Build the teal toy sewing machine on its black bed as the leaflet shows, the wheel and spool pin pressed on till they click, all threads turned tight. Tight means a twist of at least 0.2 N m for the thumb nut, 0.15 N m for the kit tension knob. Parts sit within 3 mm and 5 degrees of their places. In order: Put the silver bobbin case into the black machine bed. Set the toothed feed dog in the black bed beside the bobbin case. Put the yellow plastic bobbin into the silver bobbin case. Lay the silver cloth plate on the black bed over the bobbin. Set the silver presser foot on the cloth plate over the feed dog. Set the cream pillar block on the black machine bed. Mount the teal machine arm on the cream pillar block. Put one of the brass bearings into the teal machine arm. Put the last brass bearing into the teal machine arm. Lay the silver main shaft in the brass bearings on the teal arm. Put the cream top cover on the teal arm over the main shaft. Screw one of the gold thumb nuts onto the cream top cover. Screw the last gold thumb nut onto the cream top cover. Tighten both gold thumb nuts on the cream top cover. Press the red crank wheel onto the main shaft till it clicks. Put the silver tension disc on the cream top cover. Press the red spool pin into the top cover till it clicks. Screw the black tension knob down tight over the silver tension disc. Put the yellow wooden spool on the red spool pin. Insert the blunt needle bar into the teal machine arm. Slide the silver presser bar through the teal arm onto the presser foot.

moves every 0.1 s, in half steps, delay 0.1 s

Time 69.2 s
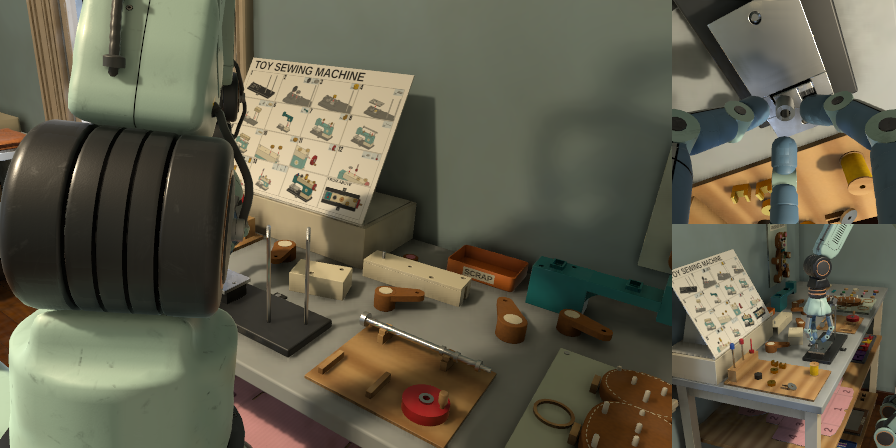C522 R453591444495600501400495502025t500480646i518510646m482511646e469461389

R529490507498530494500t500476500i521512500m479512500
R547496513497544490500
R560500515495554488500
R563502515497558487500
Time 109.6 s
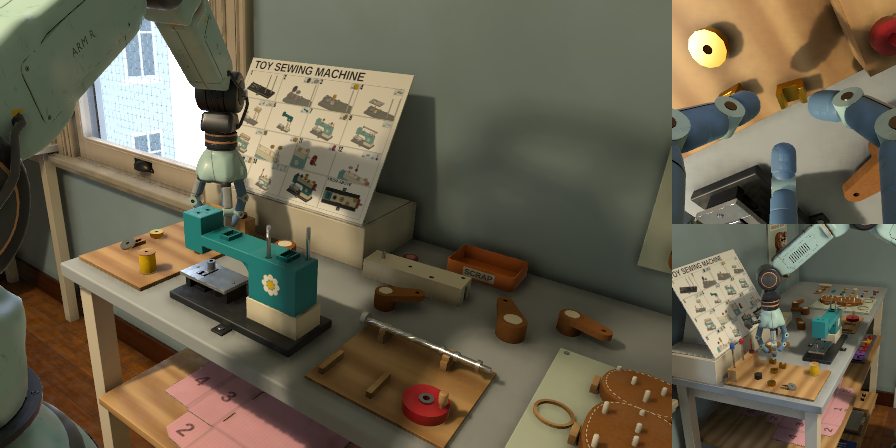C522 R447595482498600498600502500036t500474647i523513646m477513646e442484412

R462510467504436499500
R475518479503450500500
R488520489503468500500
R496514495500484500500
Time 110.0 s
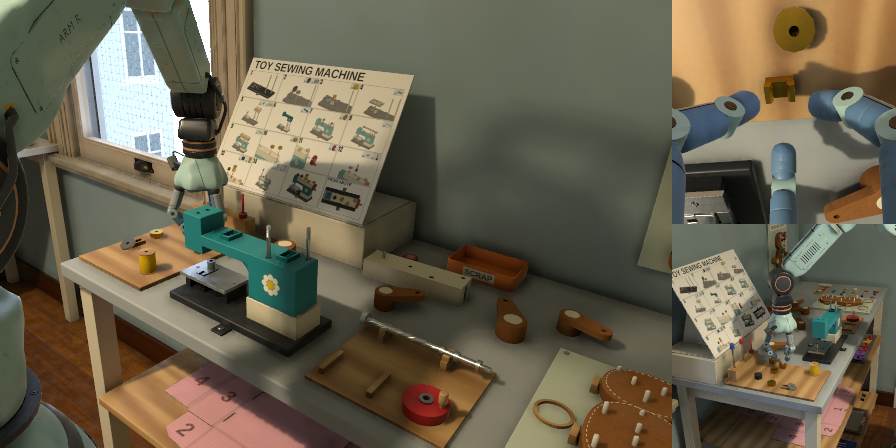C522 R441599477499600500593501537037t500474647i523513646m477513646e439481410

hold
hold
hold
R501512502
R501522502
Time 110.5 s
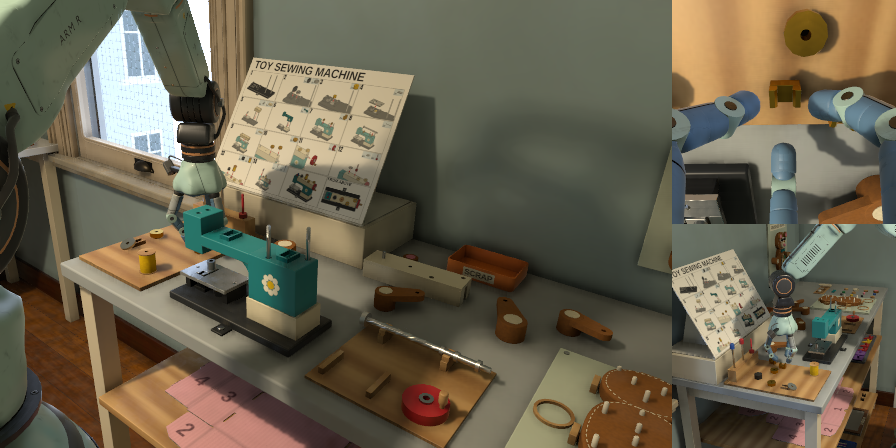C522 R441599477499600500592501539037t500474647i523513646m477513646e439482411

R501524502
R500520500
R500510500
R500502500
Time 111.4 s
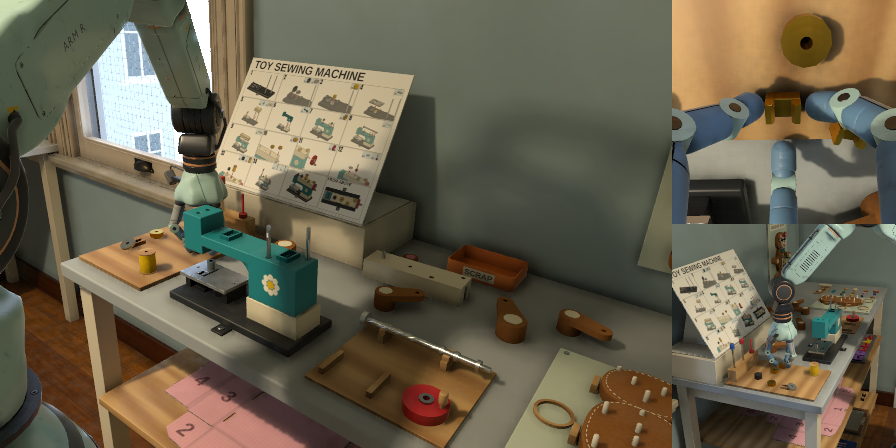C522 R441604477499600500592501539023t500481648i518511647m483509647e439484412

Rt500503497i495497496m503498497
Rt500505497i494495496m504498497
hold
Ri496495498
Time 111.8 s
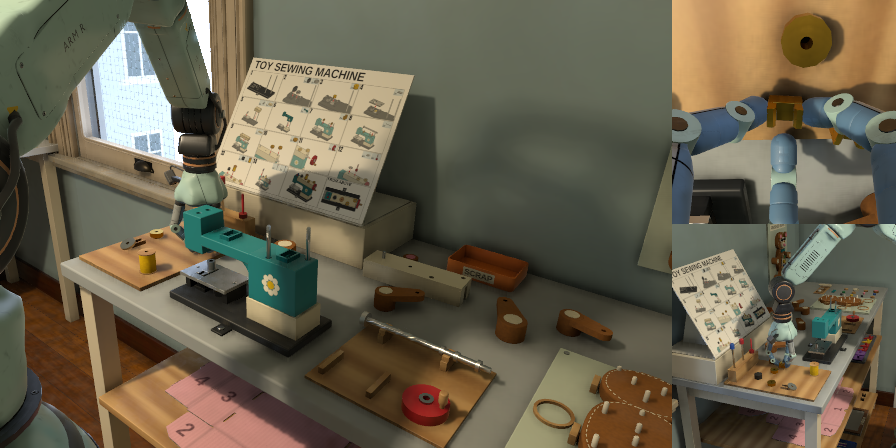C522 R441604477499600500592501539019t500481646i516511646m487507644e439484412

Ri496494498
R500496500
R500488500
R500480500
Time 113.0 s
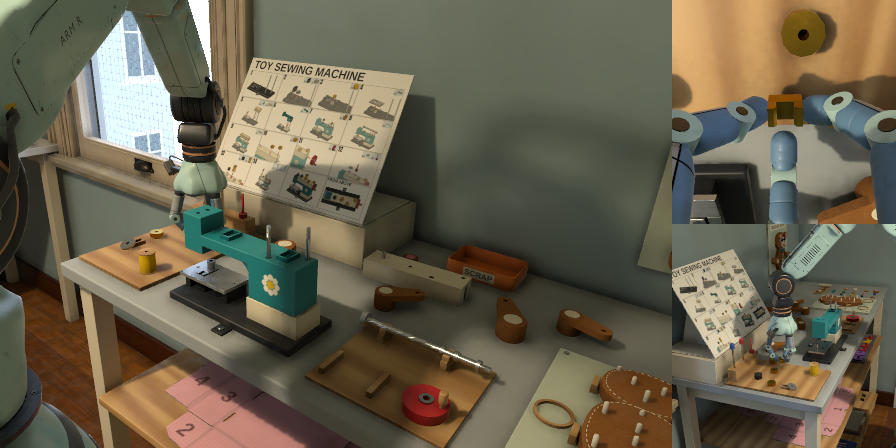C522 R441597478499600500592501539019t500481646i518510646m488507644e439480410

R500424497
R504410492498498501500
R516408476495498504500
R532418457495498507500
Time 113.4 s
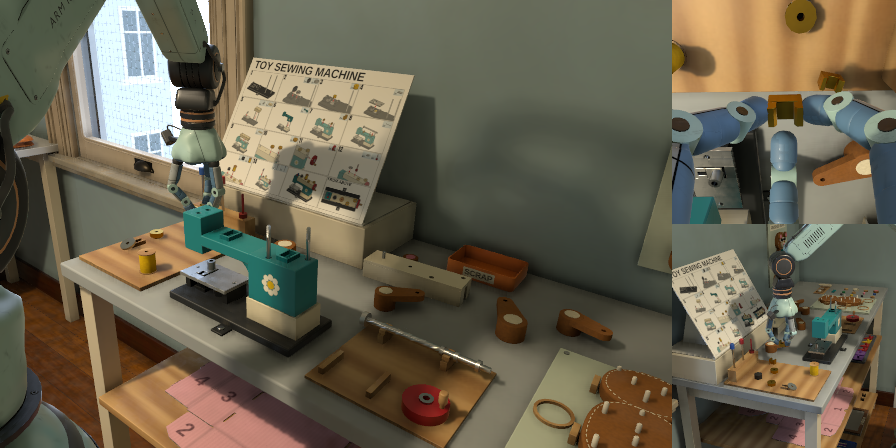C522 R442579475498600499592502539019t500481646i518510646m488507644e440470402

R546438440495498507500
R556454427497498505500
R561468423497498505500
R563472419495498504500
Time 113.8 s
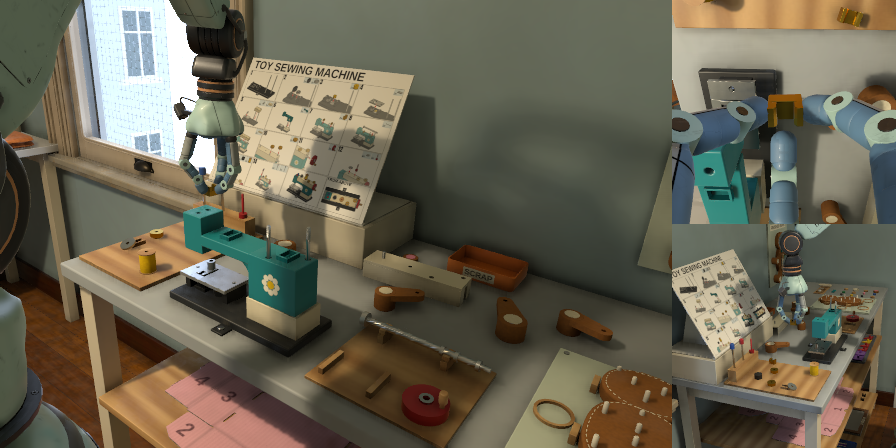C522 R454568460493600497591507541019t500481646i518510646m488507644e445459390

R563476419495498504500
R563476419497500505500
R563476419500500506500
R563476419500498506500
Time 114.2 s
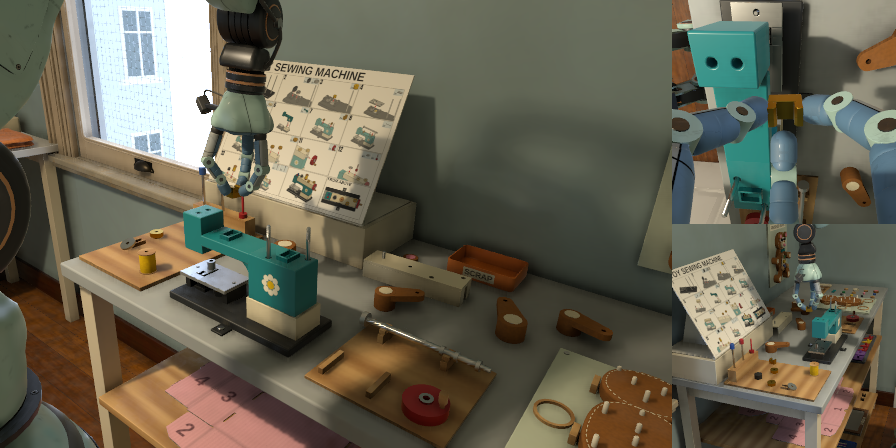C522 R467563443489599496590511541019t500481646i518510646m488507644e449452377

R561476420498498504500
R561478420498498504500
R560486419500498506500
R559498421501500507500
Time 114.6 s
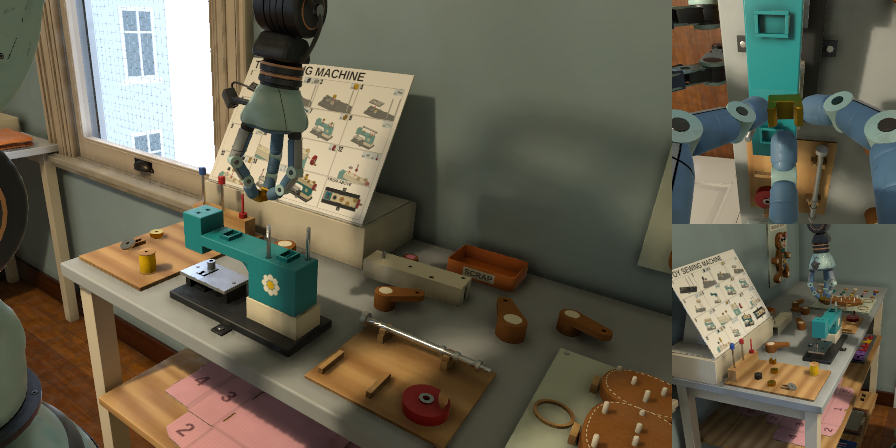C522 R480559425485599496589515543019t500482646i518510646m488507644e451447367

R546534440501500507500
R529566463501498504500
R513570484
R503552497500500500500
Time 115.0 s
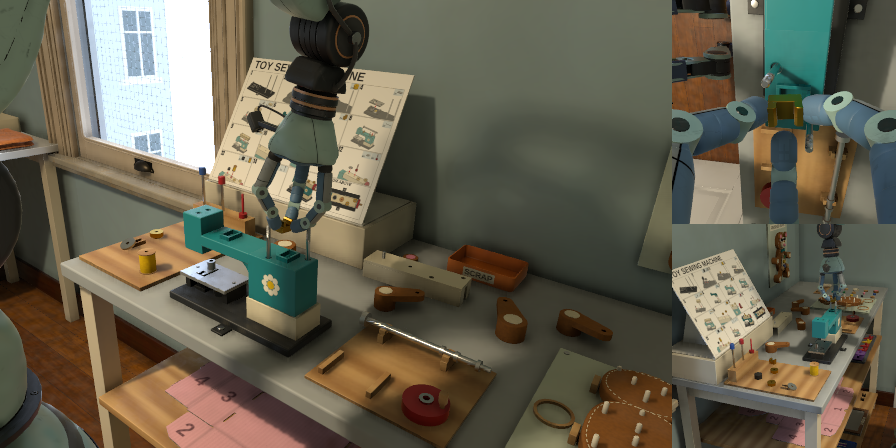C522 R487569416481598497588518544019t500482646i518510646m488507644e457450368

R500528500
hold
hold
hold
R503500500499504498500
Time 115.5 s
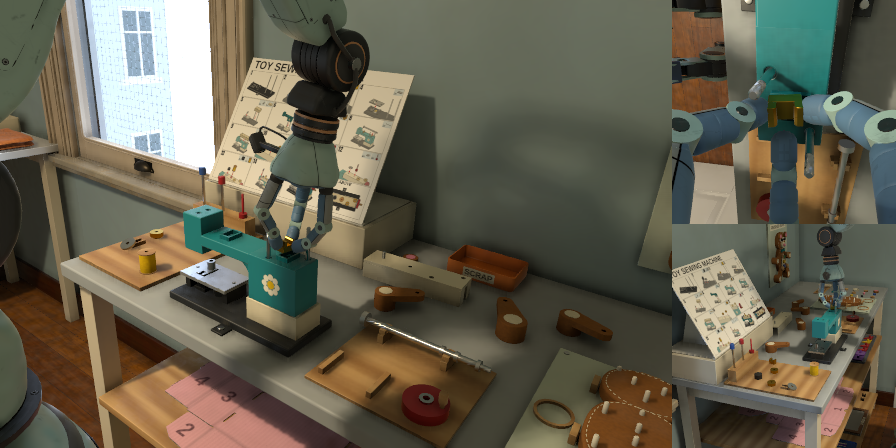C522 R487573416481598497588518543019t500482646i518510646m488507644e458451369

R504502499497508497500
R504504499
R504504499
R506504500i495493497
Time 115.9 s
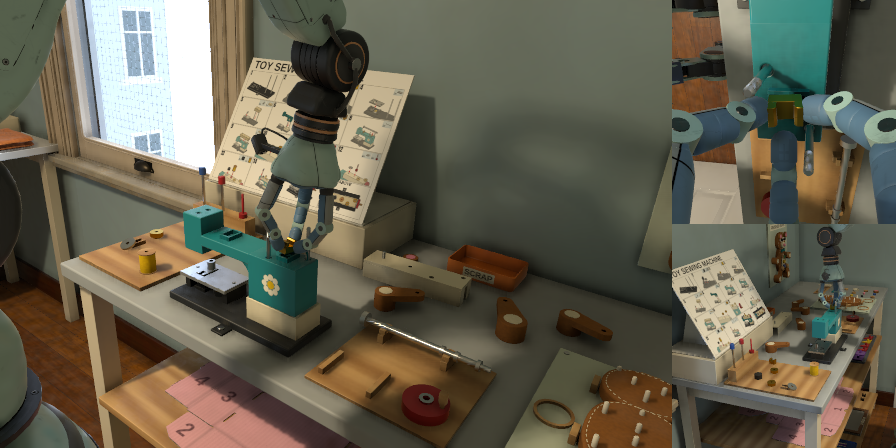C522 R488573416483598497590517540019t500482646i518510646m488507644e459451370

R506504500
hold
R501502502500500497500
R498502501501500492500
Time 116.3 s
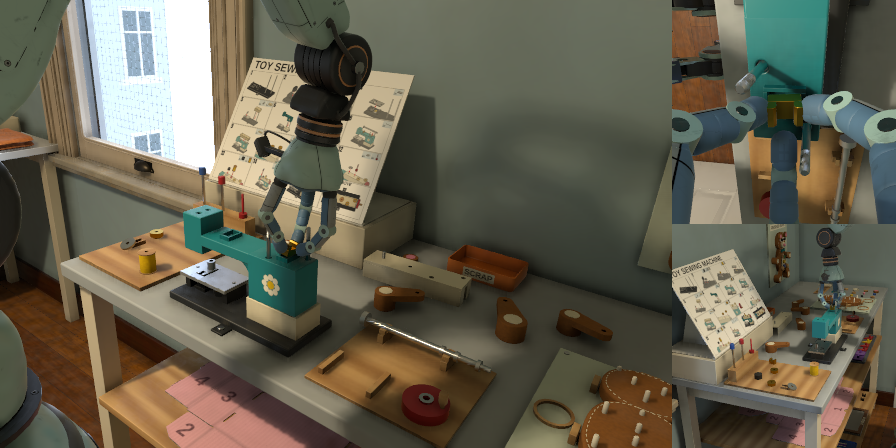C522 R489574416483598497590517540019t500481646i518510646m488507644e459452370

R496502501501500489500
R494500500503500485500
R493502498503500482500
R493500498500500482500
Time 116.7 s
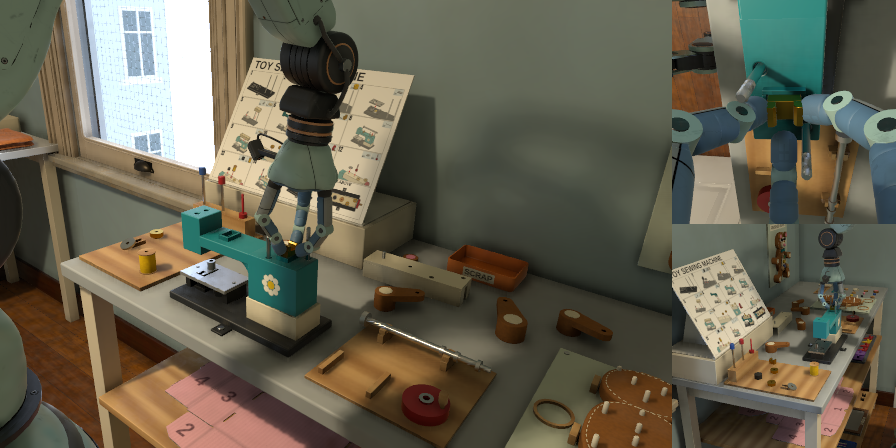C522 R488575416492600498591508540019t500481646i518510646m488507644e455449368

R494500500500500484500
hold
hold
R500500500
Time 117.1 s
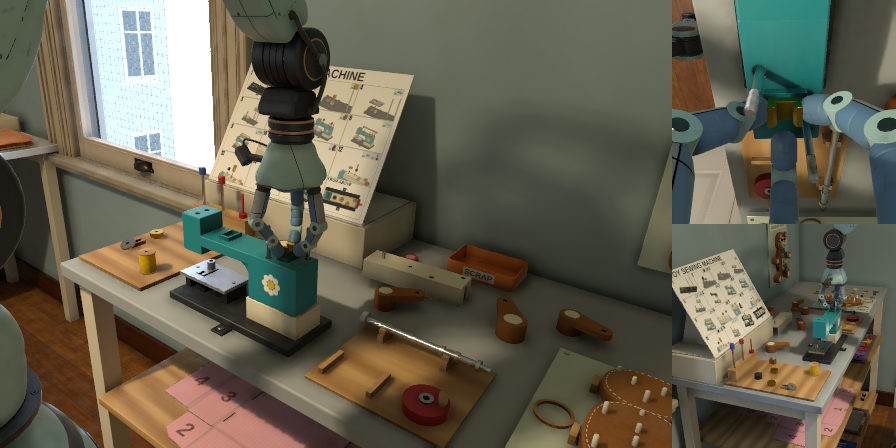C522 R488575416501600499592499540019t500481646i518510646m488507644e453448368

hold
Rt500503499i496495498
Rt500501499i499498499
Rt500499500i501501500m499501500
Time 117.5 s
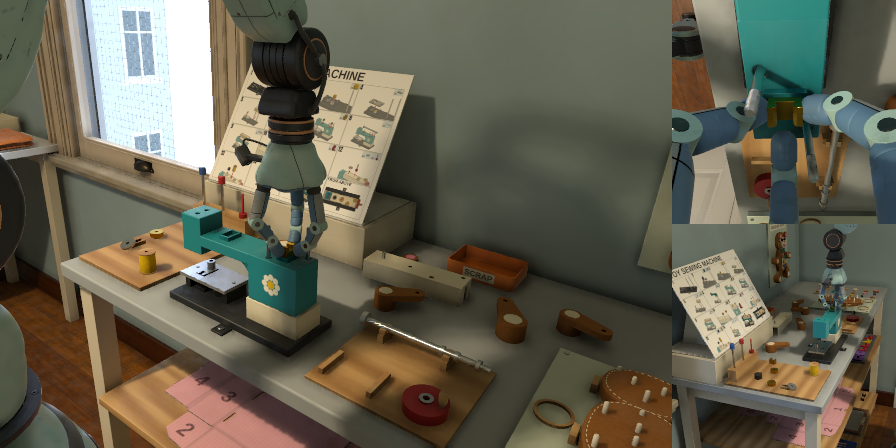C522 R488575416501600498592499540019t500481647i518510646m488507644e453448368

Rt500497500i503502500m497502500
Rt500495500i504502500m495503500
Rt500493500i506503500m492504502
Rt500495500i503502500m492504502
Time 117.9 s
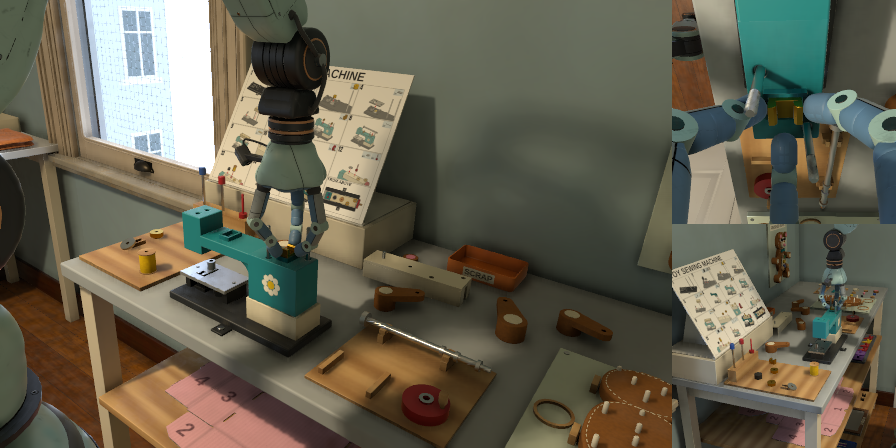C522 R488575416501600498592500540027t500477647i521512647m485509644e453448368

Rm494504502
R500498500m496502501
R500490500
R500482500m498501501
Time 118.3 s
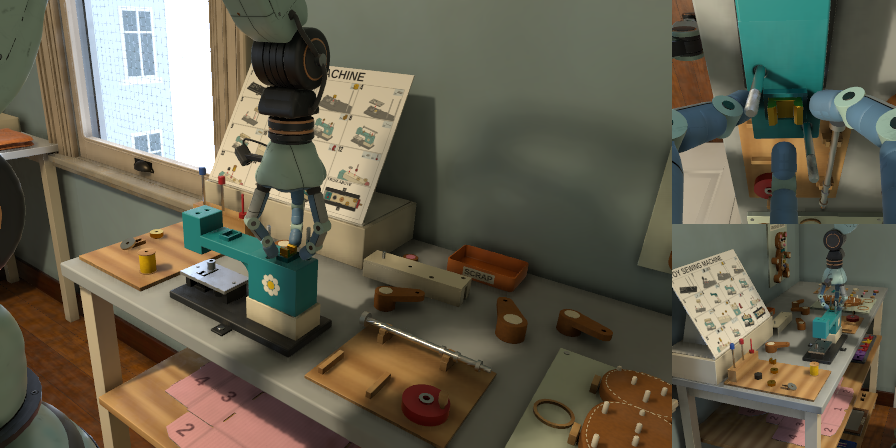C522 R488574416501600498592500540037t500473647i523514647m478513646e453448367

R500478500m499501501
R500478500
R500486500
hold
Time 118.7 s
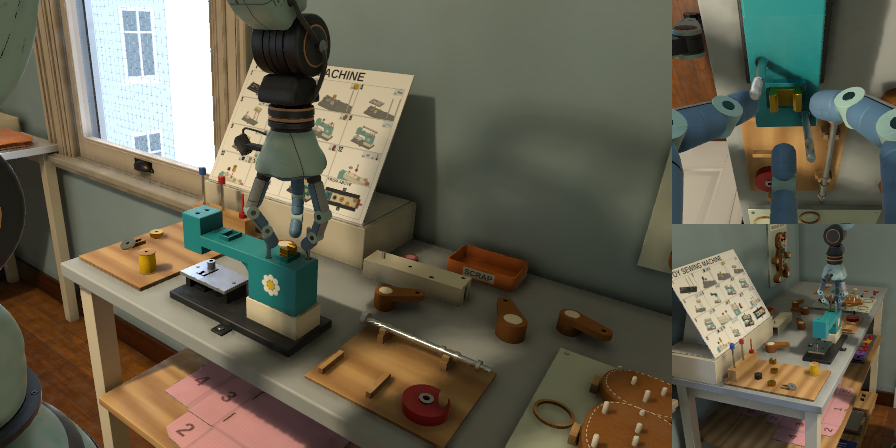C522 R488570415501600498592499540038t500473647i523514647m477514647e451447365

R500500500
hold
R500496500t500501500i499499500m502499500
R500476500500494500500m501500500
R498454504500482500500
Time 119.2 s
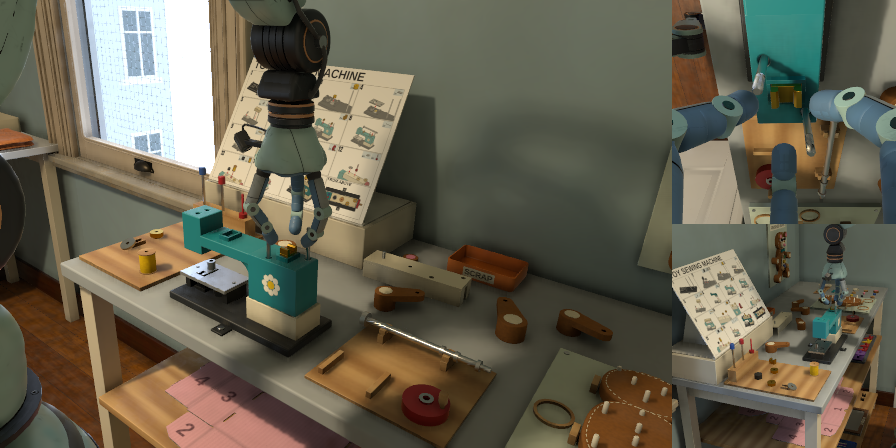C522 R488569415501600498591500541037t500473647i523513647m477513647e450446364

R490442516500450500500
R479444534498418501500
R466466559498408501500
R457492583500406503500
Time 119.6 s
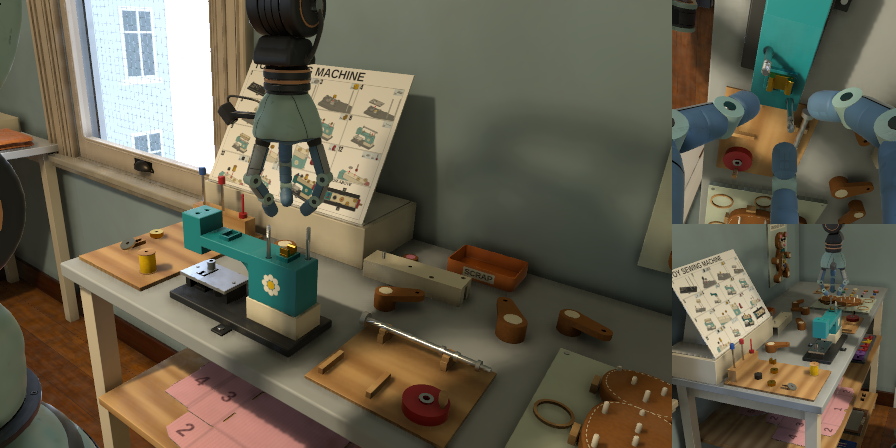C522 R485557421502600499566500575036t500474647i522513647m478513647e447444362

R451514594500408503500
R449524595498414501500
R448528593498416501500
R449530592500418503500
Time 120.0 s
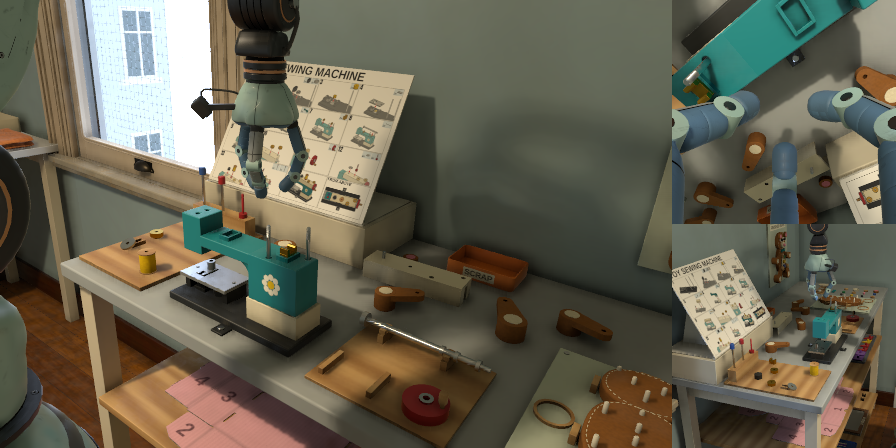C522 R474560441501600498504502600036t500474647i522513647m478513647e448451375

R449530592503418503500
R448530593503416503500
R449528592501416502500
R449528592501416502500
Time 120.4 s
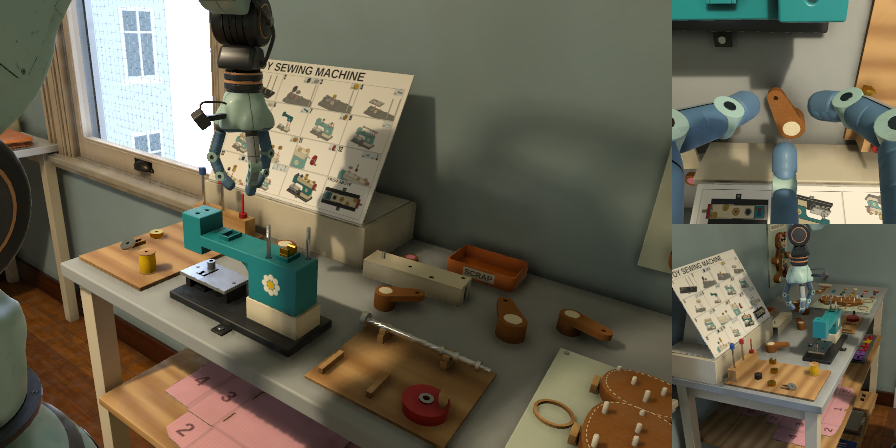C522 R463567461500600499445501583036t500474647i522513647m478513647e446461391

R448530593501414502500
R451536588503414500500
R456554578503408500500
R466574562501406502500
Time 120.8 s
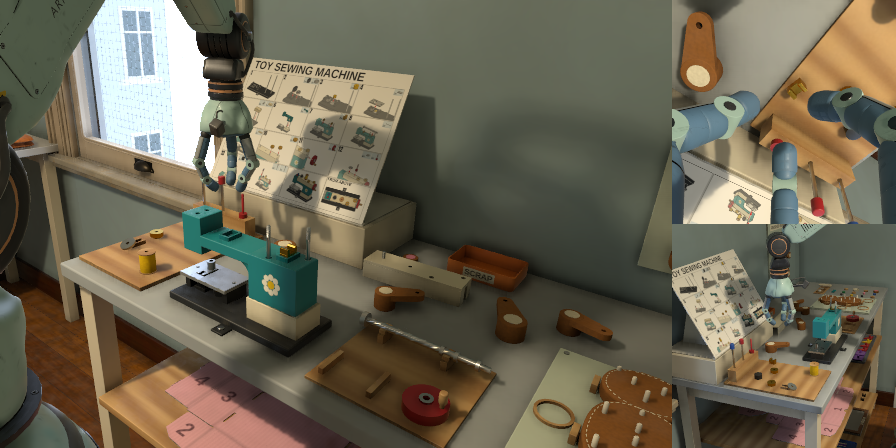C522 R451576482500600499403500523036t500474647i522513647m478513647e442475405

R483590535501426502500
R494596515503448500500
R500580503503474500500
R500558500503492500500
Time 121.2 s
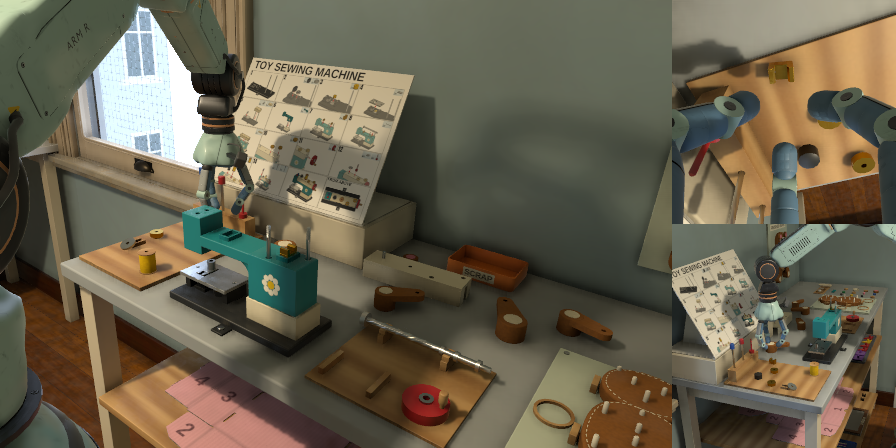C522 R448593487500600499401499483036t500474647i522513647m478513647e442487413

R500532500
hold
hold
hold
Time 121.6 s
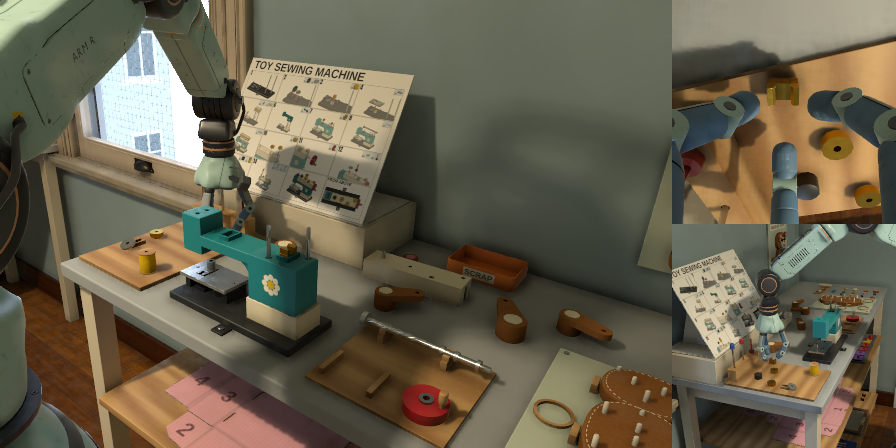C522 R448599487500600500402500482036t500474647i522513647m478513647e442489414

R502512499
R503522497
R502524499
R502520499
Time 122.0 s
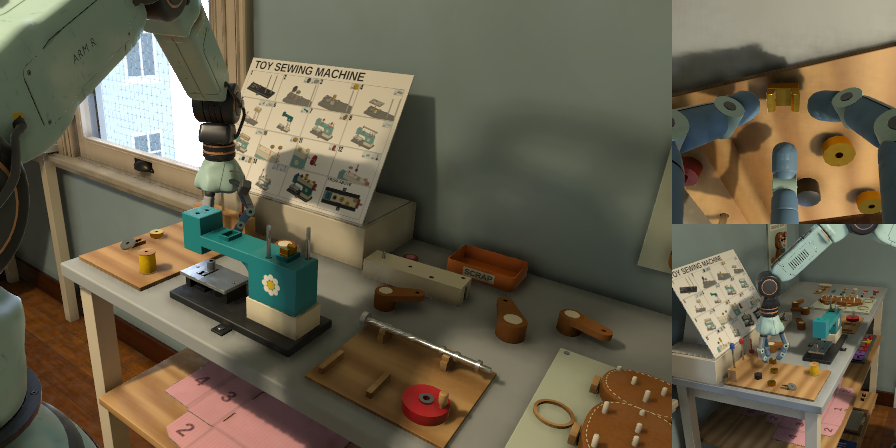C522 R448602487500600500402500482036t500474647i522513647m478513647e442491415

R500512500
R500504500
hold
hold
Rt500506500i495497500m505496500
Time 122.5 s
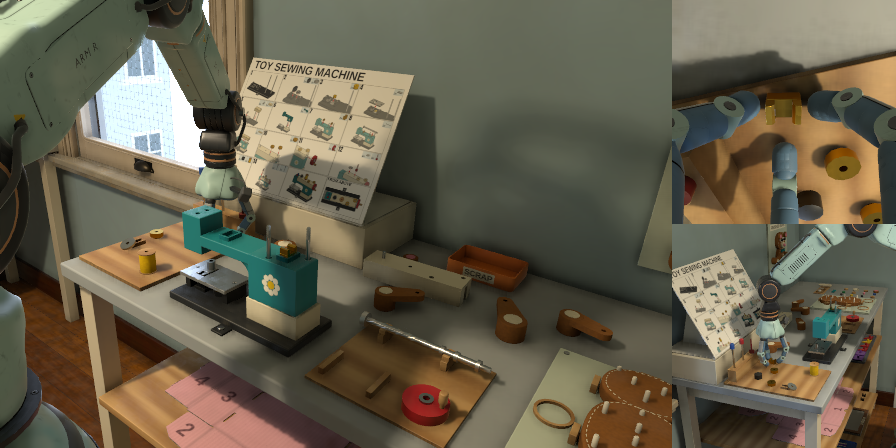C522 R448604487500600500402500482036t500474647i522513647m478513647e442492416

Rt500512500i490494500m510494500
Rt500502499i498499499m503498499
Rt500504498i493496497m507496497
Rt500504497i493495496
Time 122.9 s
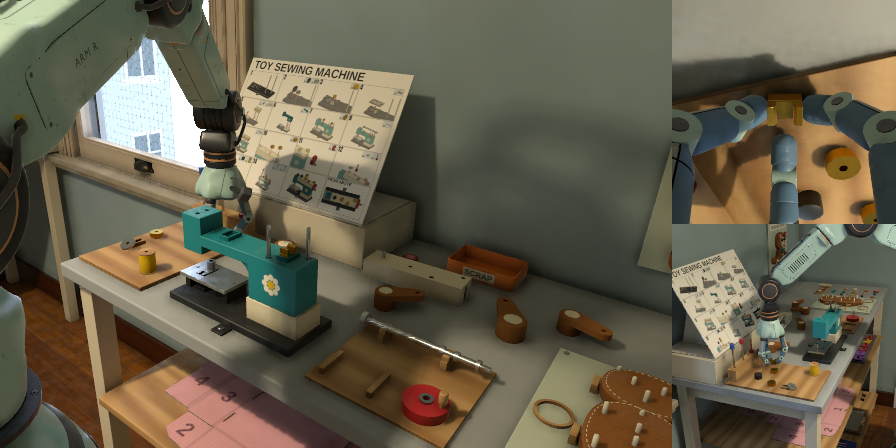C522 R448604487500600500402500482023t500479646i517511646m484509646e442491416

Ri494496497
Rt500505498i496495498m503498499
R500492500
R500484500i497494498
